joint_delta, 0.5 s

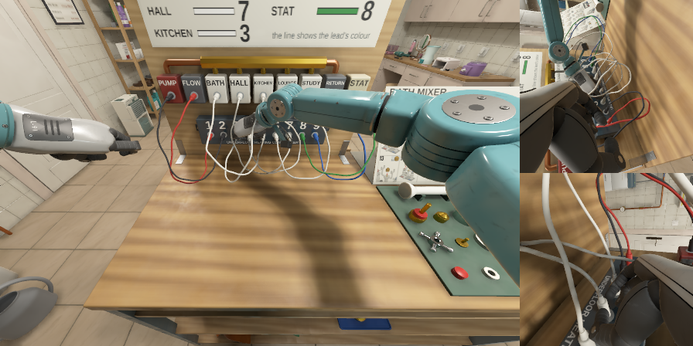R joints 114 8 -106 60 100 -32 -53, 720 35 112, 68 -5 -73, 0 100 -7, 7, tips 17 31 106, 18 63 108, 7 43 74. L joints 147 84 -107 134 89 -57 -29, 479 284 213, 63 23 -74, -33 94 0, 11, tips 17 -28 106, 17 -66 107, 6 -43 74. Torso joints 201. Base. Head 0 41. Camera 198 0 411, 75 0 -66, 0 -100 0

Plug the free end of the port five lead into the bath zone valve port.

R496497500494500500497494t501504498i501492498m500500499 L500500500500500500500501t500500500i500500500m500500499 B500500500
